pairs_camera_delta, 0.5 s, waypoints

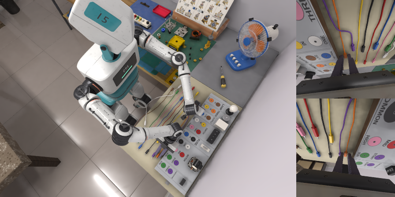R 67 359 1011, -32 74 60, 76 58 -30, 18. L 352 43 1131, 42 -8 90, -76 -58 30, 18. Base. Camera 1096, -6 -40 -91

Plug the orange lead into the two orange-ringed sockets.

R: position x=+0 y=+3 z=+6 rotation rx=+0.0 ry=-0.2 rz=-0.6 grip=-18 | L: position x=+0 y=+3 z=+6 rotation rx=-0.5 ry=-0.2 rz=+0.2 grip=-18
